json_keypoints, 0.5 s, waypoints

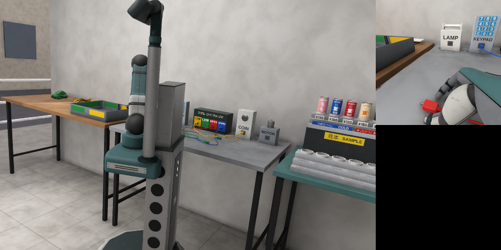R 278 -523 819, 60 -24 -76, -37 -93 0, 20, tips 15 22 125, 15 71 125, 7 44 74. Base. Camera -409 1284 1293, 16 -96 -22, -98 -19 9
{"arm": {"points": [205.4, -494.4, 910.3, 285.4, -504.8, 819.2, 270.4, -542.2, 819.2], "thumb": [14.9, 22.2, 124.8], "index": [15.3, 71.3, 125.4], "middle": [6.6, 43.5, 74.0]}, "base": [0.0, 0.0, 0.000]}

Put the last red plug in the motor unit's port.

{"arm": {"points": [208.0, -495.7, 903.4, 287.5, -508.5, 812.7, 274.4, -541.3, 812.6], "thumb": [14.9, 28.2, 124.8], "index": [15.3, 66.3, 125.4], "middle": [6.6, 43.7, 73.3]}, "base": [-0.1, 0.0, 0.001]}
